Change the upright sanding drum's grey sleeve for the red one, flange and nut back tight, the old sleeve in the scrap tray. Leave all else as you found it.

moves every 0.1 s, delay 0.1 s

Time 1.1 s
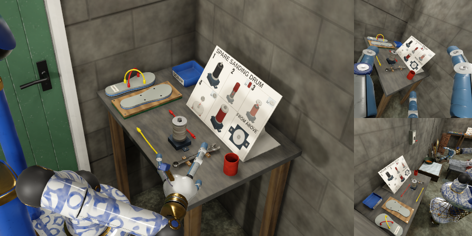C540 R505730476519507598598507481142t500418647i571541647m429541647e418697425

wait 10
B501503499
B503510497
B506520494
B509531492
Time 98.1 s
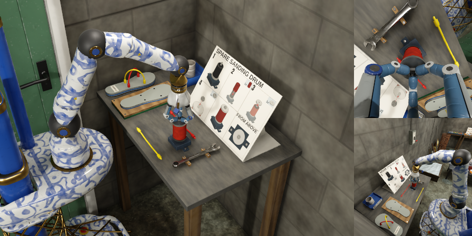C540 R501785587500600500420500559012t500484631i512507631m488507631e433685562

R500499500
Ri495497497m505496497
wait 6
R500498500
hold
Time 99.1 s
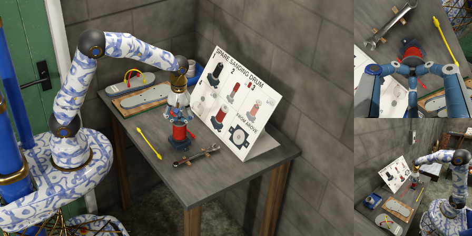C540 R501784587500600500419500559013t500484632i512506631m488506632e432685562

hold
hold
R500500500500501500500t500506497i492495494m508495494
R500502500500502500500t500506496m508495493
R500502500500507500500
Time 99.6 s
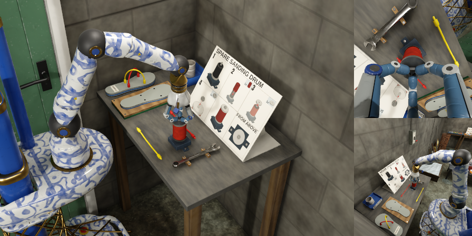C540 R501784587500600500420500560012t500484632i512506631m488506632e432685562

R500501500500514500500i491495494
R500501500500526500500
R500501500501537500500t500506497
R500500500501546500500
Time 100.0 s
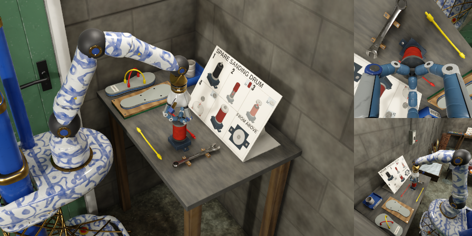C540 R501785587500600500440500580012t500484631i512506631m488506631e432685563

R500500500500552500500
R500500500500554501500
R500500499501553500500
R499500499501553500500
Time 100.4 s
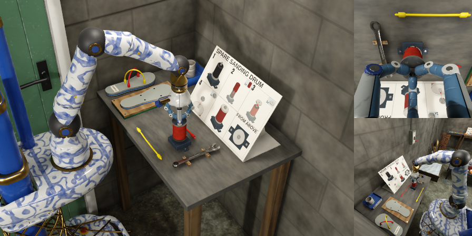C540 R501785588500600500509500600012t500484631i512506631m488506631e432685565

R499500499500554500500
R499500499500554500500
R499500499501553500500
R499500499501554500500
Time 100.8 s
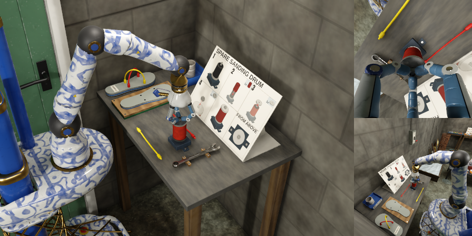C540 R501785587500600500576500564012t500485631i511507631m488507631e431685568

R499500500500554500500
R499500500500553500500
R499500500501553500500
R499500500501553500500
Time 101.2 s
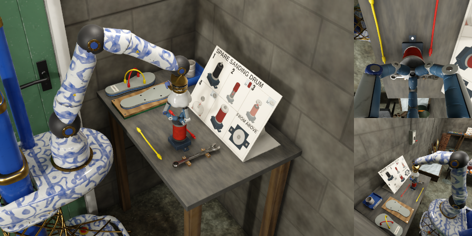C540 R501785587500600500600500492012t500485631i511507631m488507631e431685570

R499500500500553500500
R499500500500553500500
R499500500500554500500
R499500500500554500500
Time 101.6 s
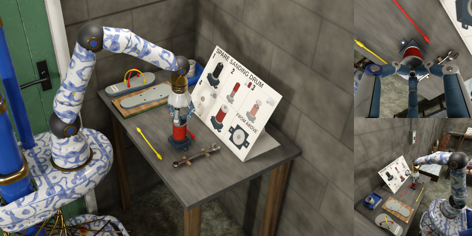C540 R501785587500600500565500424012t500485631i512507631m488507631e430685573

R499500500500553500500
R499500500500554499500
R499500500500553499500
R500500501501554500500
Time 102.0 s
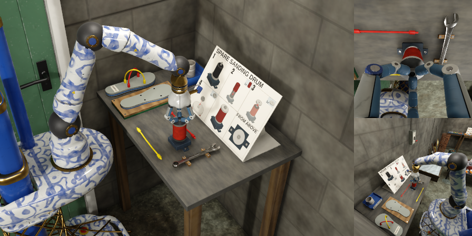C540 R501785587500600500493500400012t500485631i512506631m488507631e429685576

R500500501501554500500
R500500500500553500500
R500500500500551500500
R501500500500539500500
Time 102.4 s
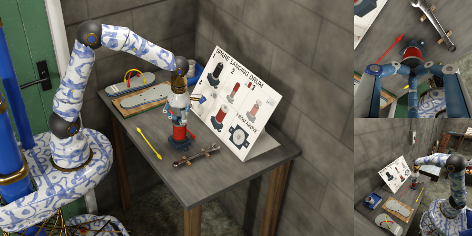C540 R501785587500600500425500434012t500485631i512506631m488507631e428686579

R501500500500524500500
R501500500500511500500
hold
hold
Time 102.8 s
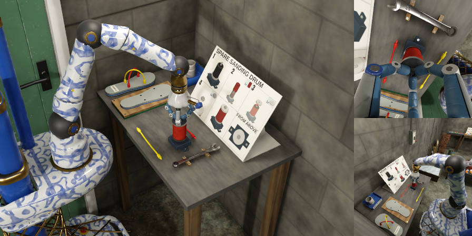C540 R501785587500600500408500460012t500485631i512506631m488507631e428686581

Rt500504497i493496495m506495496
R501500500500497500500t500501499i498498499m502498499
R501499500500492500500t500499500i501500500m499500500
R501499500500485500500t500499500i501501500m499501500
R501500500500474500500t500498500i502501500m499501500
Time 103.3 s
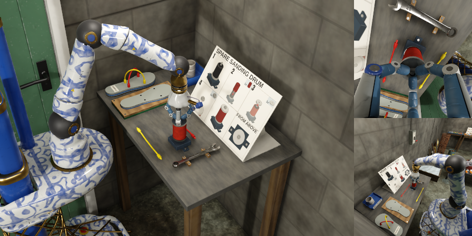C540 R501785587500600500410500456014t500484632i512507632m487507632e428686581

R500500500500462500500t500497500m499501500
R500500500500453500500t500496500i503501499m497502499
R500500500499449500500t500498500i503501499
R500500500499447500500
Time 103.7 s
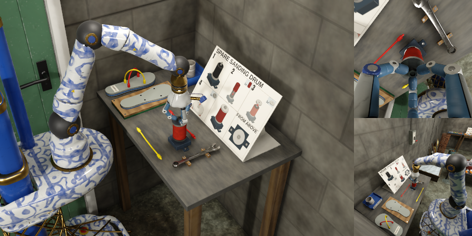C540 R501785587500600500443500418020t500481632i515509632m485508632e429686579

R500499500500447500500i502501501m499501501
R500499499500447500500t500499500m499501501
R500499500500446500500t500499501i501501501m499501501
R500500500500446500500i501501501
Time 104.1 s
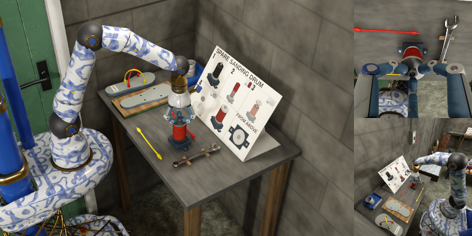C540 R501785587500600500516500401024t500480632i517510632m483510632e429685575

R500500500500447500500
R500500500499447500500
R500500500499447500500
R500500500500447500500
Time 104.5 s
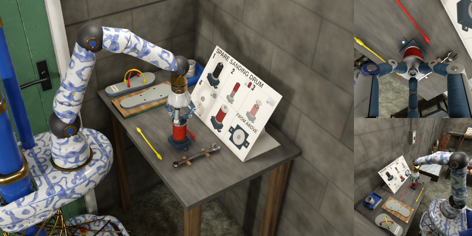C540 R501785587500600500581500441025t500479633i518510633m482510632e430685572

R500499500500447501500
R500499500500446500500
R500500500500446500500
R500500500499447500500
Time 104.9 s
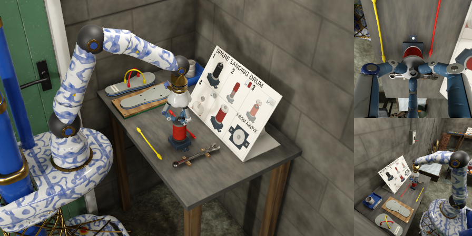C540 R501785587500600500599500515025t500479633i518510633m482510632e431685569

R500499500499446500500
R500499500500446500500
R500500500500447500500
R500500500499447500500
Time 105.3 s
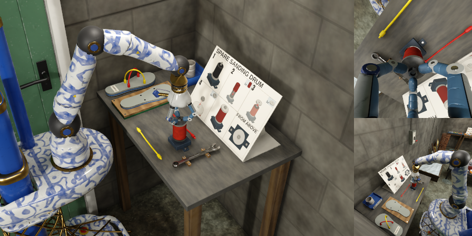C540 R501784587500600500560500580025t500479633i518510633m482510632e431684567

R500500500499446500500
R500499500499446500500
R500500500500447500500t500503500i498499500m502499501
R500500500500447500500t500505500i496497500m503498501
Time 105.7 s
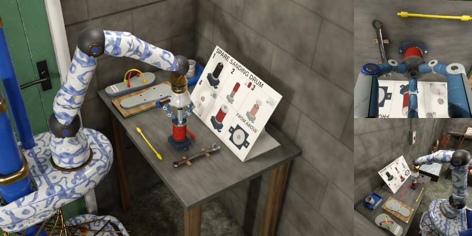C540 R501784587500600500486500599025t500479633i518510633m482510632e432685565

R500500499500449500500t500505500m504498500
R500499500500462500500t500504500i496497500m504497500
R500499500500476500500t500504500i495498500m504497500
R500500500499489500500t500501500i495498500m504497500
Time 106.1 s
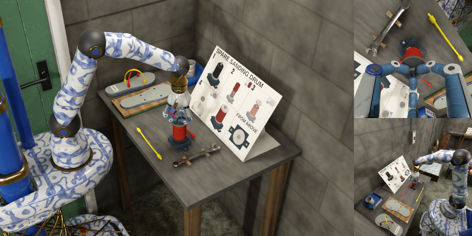C540 R501784587500600500426500567016t500484633i514508633m486508633e433685562

R500500500500499500500t500500499i498499498m502499498
R500500500500507500500t500503497i495496495m506497495
R501500500500514500500t500507495i491494492m510495492
R501500500500526500500t500508495i490494492m511494492
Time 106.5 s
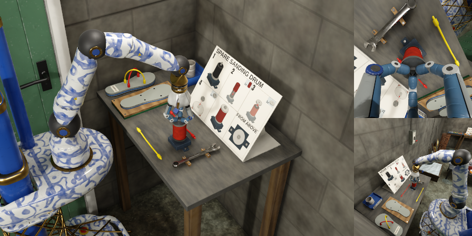C540 R501784587500600500422500563014t500485632i513507633m487507633e433685562

R500499500500538500500t500507496m510494493
R500499500500547500500
R500499500501551500500
R500499500501553500500
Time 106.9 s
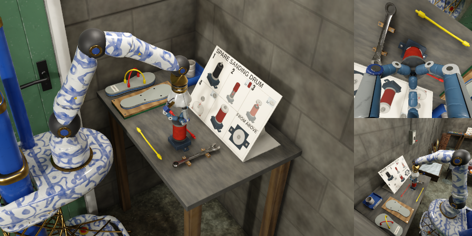C540 R501785587500600500462500592012t500486632i512507632m488507632e432685564

R500499500500553500500
R500499500500553500500
R500499500500554500500
R500499500500554500500
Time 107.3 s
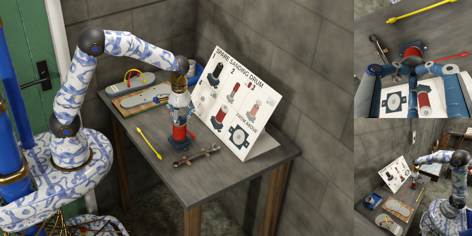C540 R501785587500600500537500593012t500486632i513507632m488507632e432685566

R500499500501554500500
R500499500501553500500
R500499500500553500500
R500499500500554500500
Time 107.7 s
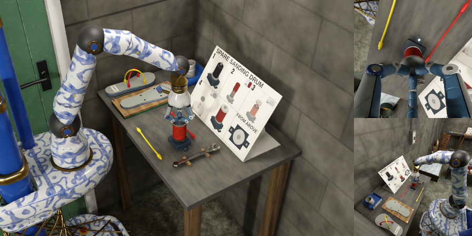C540 R501785587500600500592500539012t500486632i512507632m488507632e431685569

R500499500500554500500
R500499500501553500500
R500499500500553499500
R500499500500554499500
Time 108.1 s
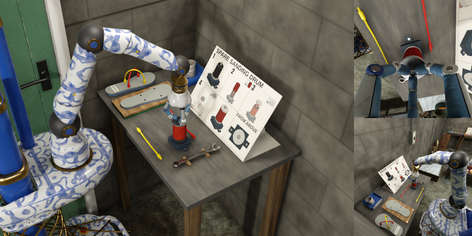C540 R501785587499600500593501464012t500486632i512506632m488507632e430685571

R500499500500554500500
R500499500501554500500
R500499500501553500500
R500499500500553500500
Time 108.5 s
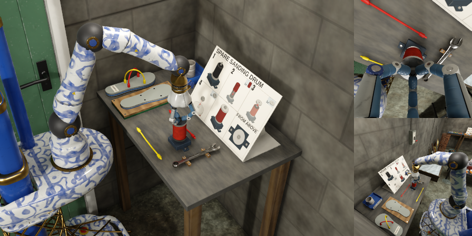C540 R501785587500600500540500408012t500486632i512507632m488507632e430685574

R500499500500554500500
R500499500500553500500
R500499500500553500500
R500499500500554500500
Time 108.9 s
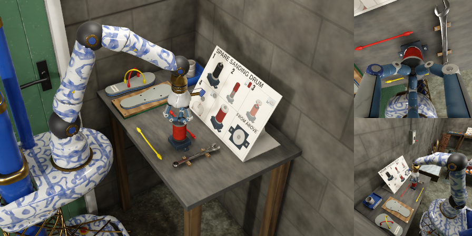C540 R501785587500600500465500406012t500486632i512507632m488507632e429686577

R500499500500551500500
R500499500500538500500
R500499500500524499500
R500499500500512499500
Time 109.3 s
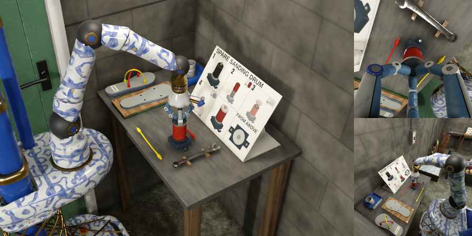C540 R501785587500600500413500451012t500486632i512507632m488507632e428686580

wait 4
R500498500
hold
hold
R500498500500499500500t500505497i492495495m508496495
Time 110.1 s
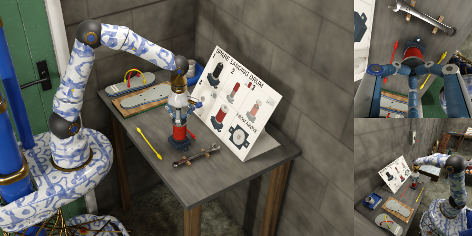C540 R501785587500600500408500460012t500486632i512507632m488507632e428686581

R500498500500498500500t500502499i497498498m503498498
R500498500500493500500t500499500i501500500m499500500
R500499500500486500500t500498500i501501500m499501500
R500501500500474501500t500497500i502501500m498501500
